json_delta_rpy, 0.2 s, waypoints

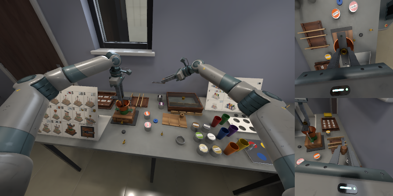R 854 -51 270, 32 75 -57, 92 -39 0, 27. L 672 247 218, 0 0 -100, -100 2 0, 32. Base. Camera 144 9 640, 78 8 -62, 10 -100 0

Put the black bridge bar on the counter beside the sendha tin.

{"right": {"position": {"x": -0.1, "y": -0.2, "z": 0.3}, "rotation": {"roll": 0.1, "pitch": 0.0, "yaw": 0.0}, "grip": 0.00}, "left": {"position": {"x": -1.5, "y": -1.9, "z": 35.9}, "rotation": {"roll": 0.0, "pitch": 0.1, "yaw": 0.0}, "grip": 0.17}, "base": {"forward": 0.0, "left": -0.1, "turn_left": 0.0}}
